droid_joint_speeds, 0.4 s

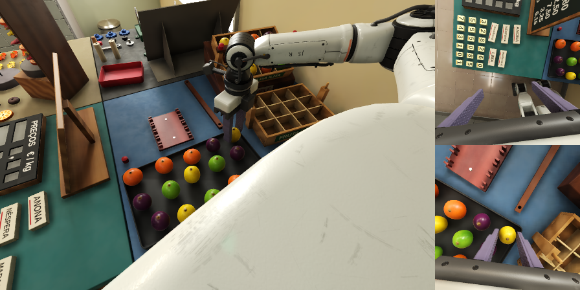R joints 78 73 -90 110 -98 80 30, 404 -368 42, 0 0 -100, 14 -99 0, 47. L joints 129 58 -104 117 117 -98 59, 364 249 280, 0 0 -100, 0 -100 0, 128. Torso joints 354. Base. Head -42 52. Camera 126 -50 516, 46 -41 -79, -67 -74 0

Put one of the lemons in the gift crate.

[0.04, 0.01, 0.03, 0.02, 0.03, 0.06, 0.00, 0.66, 0.00, 0.00, 0.00, 0.00, 0.00, 0.00, 0.00, 0.00, 0.000, 0.000, 0.000, 0.000, 0.00, 0.00]
